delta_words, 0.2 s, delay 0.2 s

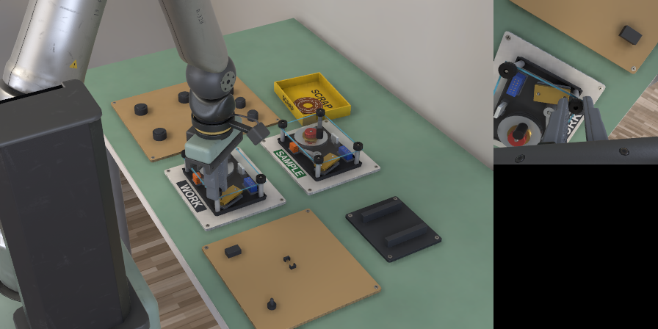R -64 794 990, 0 100 0, -47 0 -88, 17. Base. Camera 1657, -1 60 80, 100 2 0

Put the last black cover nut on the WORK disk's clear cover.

R down 2 cw 55 close 7
